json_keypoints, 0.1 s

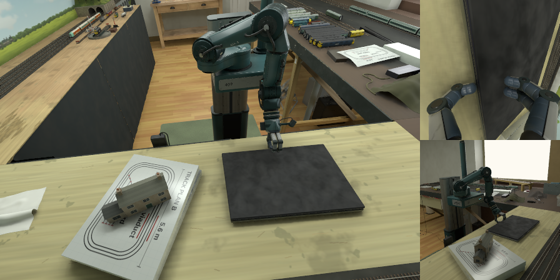R 406 92 24, 61 -1 -79, 79 -2 61, 39, tips 0 -27 108, 10 27 109, -10 26 109. Camera 918 -156 609, -72 1 -69, 9 99 -7
{"arm": {"points": [332.7, 94.0, 119.5, 382.3, 93.0, 6.4, 429.2, 91.8, 42.4], "thumb": [0.0, -27.1, 108.0], "index": [9.7, 26.6, 109.0], "middle": [-9.7, 26.4, 108.9]}}

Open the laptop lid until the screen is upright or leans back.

{"arm": {"points": [336.9, 94.1, 118.9, 387.0, 93.1, 5.8, 434.2, 91.9, 42.6], "thumb": [0.0, -28.1, 108.5], "index": [9.7, 26.2, 109.1], "middle": [-9.7, 26.2, 109.2]}}
